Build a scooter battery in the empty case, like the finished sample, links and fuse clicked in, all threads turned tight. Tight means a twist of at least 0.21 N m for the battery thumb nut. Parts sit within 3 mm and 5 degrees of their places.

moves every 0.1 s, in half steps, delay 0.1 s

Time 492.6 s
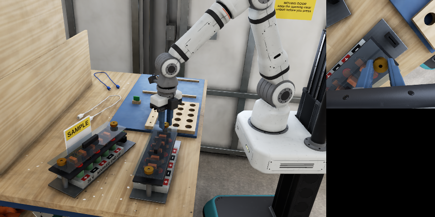C529 R505646479499600500582501558025e577532504

R501502501500614500500
R501502501500612500500
R501502501500612500500
R501502501500614500500
R501502501500614500500
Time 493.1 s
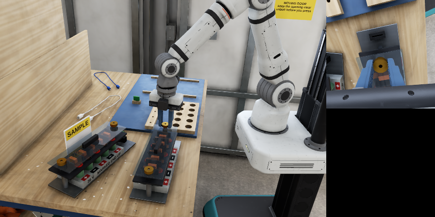C529 R505646479499600500591501459025e576532504

R501502501500612500500
R501502501500612500500
R503502500500614500500
R503502500500614500500
R503502500500612500500
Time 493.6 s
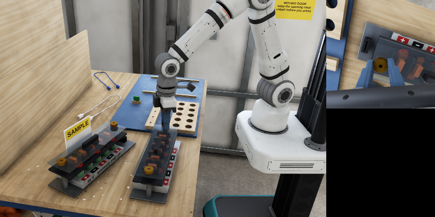C529 R505646479499600500511500401025e576532504

R503502500500612500500
R503502500500614500500
R503502500500614500500
R501502499500612500500
R501502499500612500500
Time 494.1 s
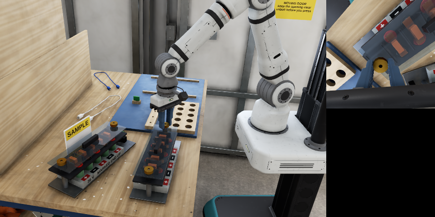C529 R505646479499600500420499440025e577532504

R501502499500614500500
R501502499500614500500
R501502499500612500500
R501502499500612500500
R501502499500612500500
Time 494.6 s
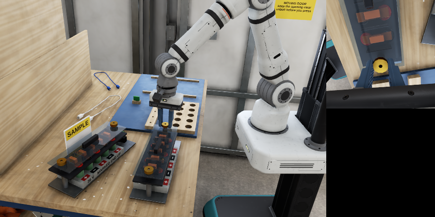C529 R505646479499600500407499538025e576532504

R501502499500606500500
R500502500500568500500
R500502500500526500500
hold
hold
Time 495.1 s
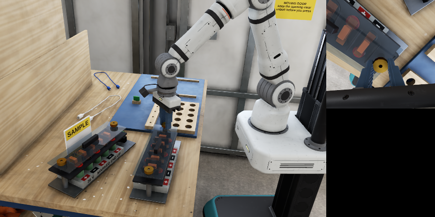C529 R505646479499600500446500584025e576532504

R500502500500500500510
hold
hold
hold
R500500500500492500500
R500500500500454500500
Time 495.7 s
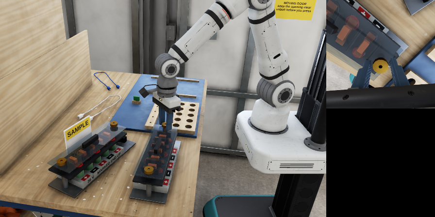C529 R505646479499600500445500584035e576532504

R500500500500414500500
R500498500500394500500
R501498499500390500500
R500500500500390500500
R500500500500390500500
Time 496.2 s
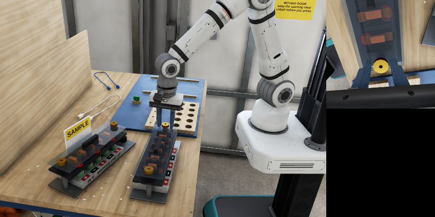C529 R505646479499600500401499516035e576532504

R500500500500388500500
R500498500500388500500
R500500500500390500500
R500500500500390500500
R501500501500390500500
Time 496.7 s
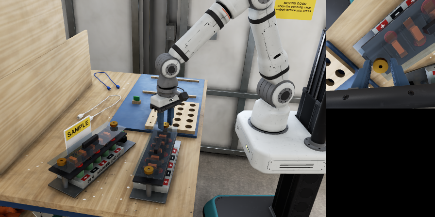C529 R505646479499600500436499424035e576532504

R500498500500390500500
R500498500501388499500
R500500500501388499500
R500500500500390500500
R500500500500390500500
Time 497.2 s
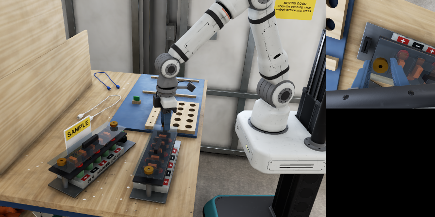C529 R505646479499600500533500405035e576532504

R500500500500390500500
R500500500500390500500
R500498500500390500500
R501498501500388500500
R500500500500388500500
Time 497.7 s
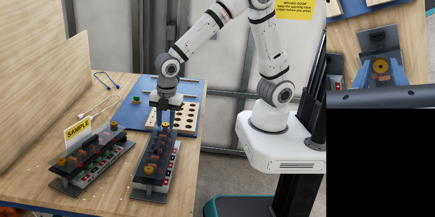C529 R505646479499600500598501479035e576532504

R500500500500390500500
R500500500500390500500
R500500500500390500500
R500500500500390500500
R500498500500388500500
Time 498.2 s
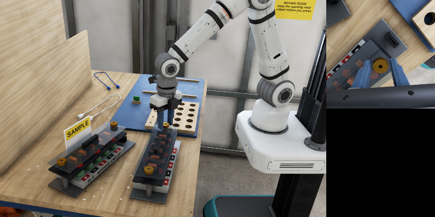C529 R505646479499600500569501573035e576532504

R500498500500388500500
R500500500500398500500
R500500500500436500500
R500500500500476500500
hold
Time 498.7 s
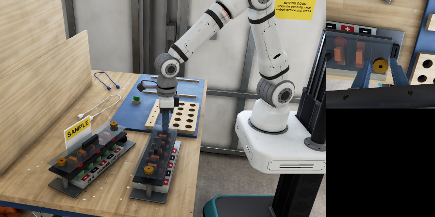C529 R505646479499600500495500600035e576532504

R500500500500500500465
hold
hold
hold
hold
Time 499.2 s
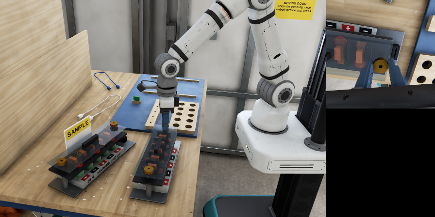C529 R505646479499600500495500600027e576532504

hold
R500500500500508500500
R500500500500546500500
R500500500500586500500
R500500500500606500500
R500500500500610500500
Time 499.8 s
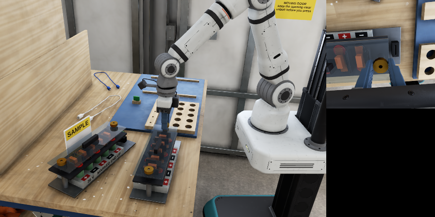C529 R505646479499600500527500596026e576532504

R500500500500612500500
R500500500500612500500
R500500500500610500500
R500500500501610501500
R500500500501612501500
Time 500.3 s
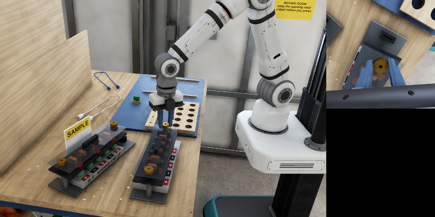C529 R505646479500600500596501527026e576532504

R500500500500612500500
R500500500500610500500
R500500500500610500500
R500500500500610500500
R500500500500612500500
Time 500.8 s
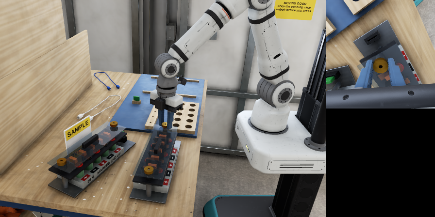C529 R505646479500600500572500431026e576532504

R500500500500612500500
R500500500500610500500
R500500500501610501500
R500500500501610501500
R500500500500610500500
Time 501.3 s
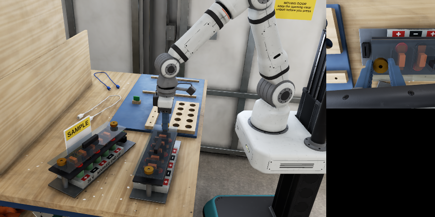C529 R505646479499600500478500402026e576532504

R500500500500612500500
R500500500500612500500
R500500500500610500500
R500500500500610500500
R500500500500612500500
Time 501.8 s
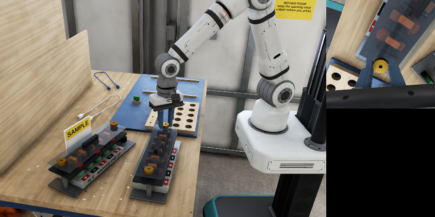C529 R505646479499600500405499468026e576532504

R500500500500612500500
R500500500500610500500
R500500500500610500500
R501500501500604500500
R501500501500566500500
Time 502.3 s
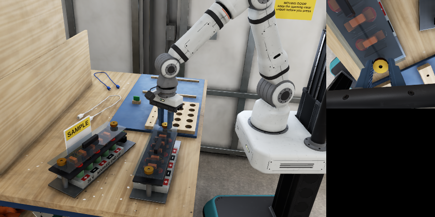C529 R505646479499600499424500565026e576532504

hold
hold
R501500501500500500500
hold
R501500501500500500510
R501500501500500500508
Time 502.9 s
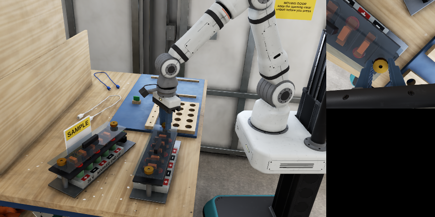C529 R505646479499600499446500584026e576532504

hold
R500498500
R499498499500492500500
R500500500500454500500
R500500500500412500500
